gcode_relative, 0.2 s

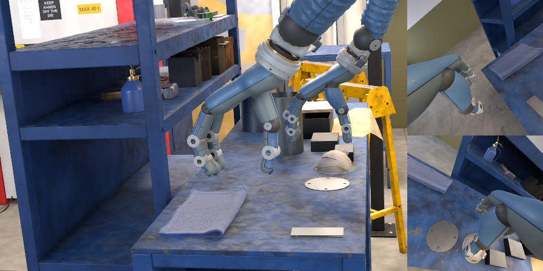R 632 -527 126, 0 0 -100, 99 -16 0, 135, tips 26 -6 198, 37 155 200, 7 155 200, -22 156 193. L 745 111 226, 0 0 -100, -99 13 0, 80, tips 26 -22 198, 37 -128 200, 7 -128 200, -22 -129 194. Camera 479 1440 600, 24 -94 -22, -97 -23 -8

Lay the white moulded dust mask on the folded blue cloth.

T1 G91 G1 X-9.1 Y-16.1 Z0.2 A0.0 B0.0 C0.2 S134.8
T2 G91 G1 X0.0 Y0.0 Z0.0 A0.0 B0.0 C0.0 S80.2
